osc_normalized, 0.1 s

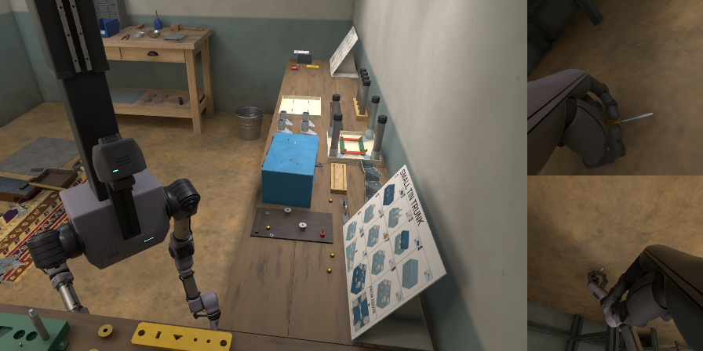R 94 -84 304, 43 90 -4, -26 8 -96, 0, tips 8 44 122, 20 46 124, 5 43 69, -11 41 61, -27 38 55. L 147 247 11, 0 0 -100, -99 12 0, 1, tips 15 -35 108, 22 -56 109, 5 -45 63, -12 -42 56, -28 -39 51. Base. Camera 1065 -195 1623, -66 51 -55, 61 79 0

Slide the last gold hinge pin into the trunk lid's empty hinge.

[0.000, 0.000, 0.000, 0.000, 0.000, 0.000, 1.00, 0.000, 0.000, 0.000, 0.000, 0.000, 0.000, 0.000, 0.000, 0.000, 0.000, 0.000, 0.000, 0.000, 0.000, 0.000, 0.002, -0.001, 0.028, 0.000, 0.000, 0.000, 1.00, 0.000, 0.000, 0.000, 0.000, 0.000, 0.000, 0.000, 0.000, 0.000, 0.000, 0.000, 0.000, 0.000, 0.000, 0.000, 0.000, 0.000, 0.000]
